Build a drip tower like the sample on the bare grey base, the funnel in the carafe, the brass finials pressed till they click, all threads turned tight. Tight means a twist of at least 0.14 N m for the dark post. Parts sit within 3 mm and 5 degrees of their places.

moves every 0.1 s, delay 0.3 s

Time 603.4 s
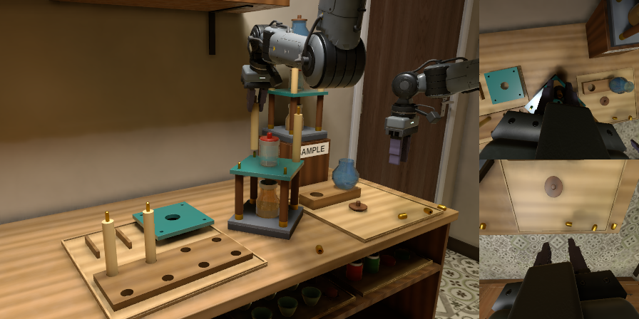C516 R614577513500600500574500567035e675498450 L512543536490591541597500524022e541505427

L500509500
L500509500
L500508500
L500505500
hold
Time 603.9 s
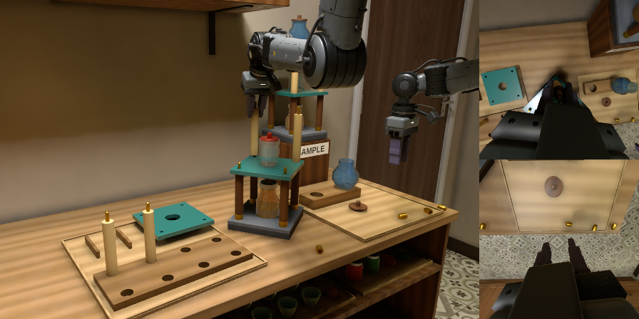C516 R614577513500600500574500567035e675498450 L512548536490591541597500524022e541505427

hold
L500501500500500500528
hold
hold
hold
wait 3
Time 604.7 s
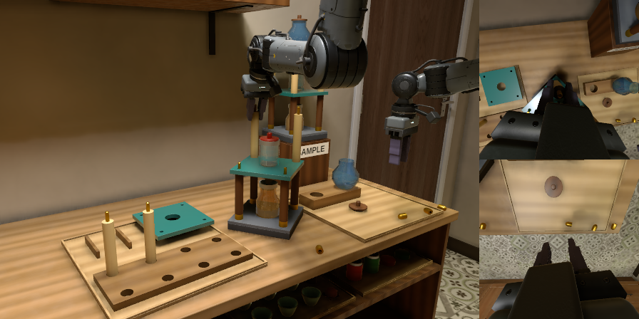C516 R614577513500600500574500567035e675498450 L512549536490591541597500524034e541505426

hold
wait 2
L500492500
L500482500
L500471500
L498465497500499500500
